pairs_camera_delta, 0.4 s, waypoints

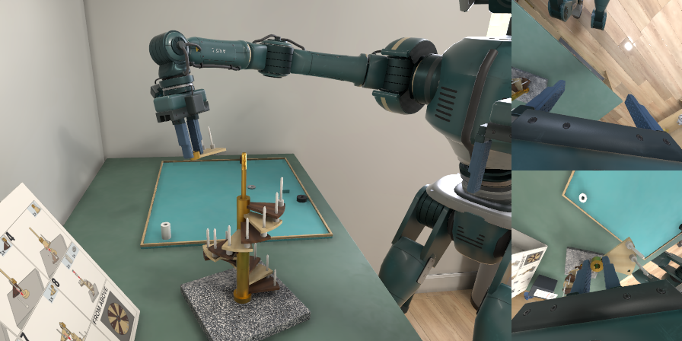R -132 -42 811, 18 95 24, 52 -30 80, 22. L 348 37 501, -2 93 37, 62 30 -72, 110. Base. Camera 504, 2 -93 -37

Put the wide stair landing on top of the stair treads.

R: position x=+70 y=-40 z=-142 rotation rx=+7.9 ry=+20.7 rz=+17.2 grip=-22 | L: position x=+0 y=+0 z=+0 | base forward=+0 left=+0 turn_left=+0.0
